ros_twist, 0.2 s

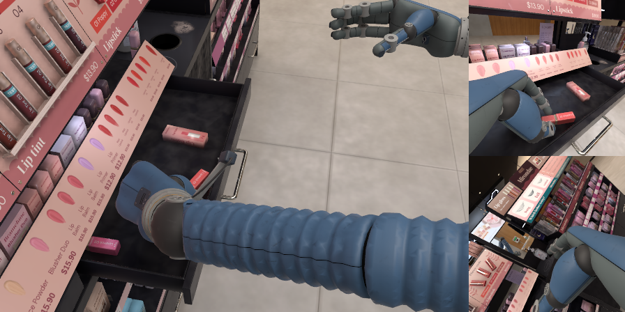R 610 -425 198, 86 51 -6, 50 -86 -12, 154, tips 26 -17 196, 37 167 199, 7 168 200, -22 168 194. L 925 -16 26, -19 -54 -82, -95 32 0, 6, tips 27 -54 198, 35 -101 200, 5 -70 119, -19 -64 107. Camera 703 557 773, 14 -68 -72, -98 -20 0

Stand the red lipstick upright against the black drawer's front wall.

right_twist: {linear: {x: 0.000, y: 0.000, z: 0.000}, angular: {x: 0.00, y: 0.00, z: 0.00}}
right_gripper: {position: 0.154}
right_thumb: {thumb_x: 0.000, thumb_y: 0.000, thumb_z: 0.000}
right_index: {index_x: 0.000, index_y: 0.000, index_z: 0.000}
right_middle: {middle_x: 0.000, middle_y: 0.000, middle_z: 0.000}
right_ring: {ring_x: 0.000, ring_y: 0.000, ring_z: 0.000}
left_twist: {linear: {x: 0.000, y: 0.000, z: 0.000}, angular: {x: 0.00, y: 0.00, z: 0.00}}
left_gripper: {position: 0.000}
left_thumb: {thumb_x: 0.001, thumb_y: -0.010, thumb_z: -0.004}
left_index: {index_x: -0.006, index_y: 0.013, index_z: -0.004}
left_middle: {middle_x: 0.000, middle_y: 0.000, middle_z: 0.000}
left_ring: {ring_x: 0.000, ring_y: 0.000, ring_z: 0.000}
